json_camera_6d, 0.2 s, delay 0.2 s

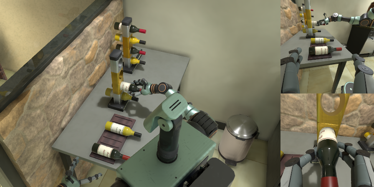R -54 -30 1702, -84 -1 54, 36 -76 54, 42, tips 0 -29 144, 12 33 146, -12 27 146. L -260 365 1339, 55 -42 72, 83 38 -41, 126, tips 0 75 145, 12 -74 147, -12 -74 147. Base. Camera 1327, 0 -72 -70
{"right": {"position": [-0.054, -0.030, 1.702], "rotation": [-0.407, -0.645, -0.647, 0.356, -0.764, 0.537], "gripper": 0.042, "thumb": [0.000, -0.029, 0.144], "index": [0.012, 0.033, 0.146], "middle": [-0.012, 0.027, 0.146]}, "left": {"position": [-0.260, 0.365, 1.339], "rotation": [0.097, -0.822, -0.561, 0.828, 0.380, -0.413], "gripper": 0.126, "thumb": [0.000, 0.075, 0.145], "index": [0.012, -0.074, 0.147], "middle": [-0.012, -0.074, 0.147]}, "base": [0.000, 0.000, 0.000]}

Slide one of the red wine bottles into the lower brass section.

{"right": {"position": [-0.093, -0.040, 1.712], "rotation": [-0.426, -0.642, -0.638, 0.353, -0.767, 0.536], "gripper": 0.027, "thumb": [0.000, 0.000, 0.134], "index": [0.012, 0.008, 0.140], "middle": [-0.012, 0.004, 0.139]}, "left": {"position": [-0.260, 0.365, 1.338], "rotation": [0.096, -0.821, -0.563, 0.827, 0.381, -0.413], "gripper": 0.126, "thumb": [0.000, 0.075, 0.145], "index": [0.012, -0.074, 0.147], "middle": [-0.012, -0.074, 0.147]}, "base": [0.000, 0.000, 0.000]}
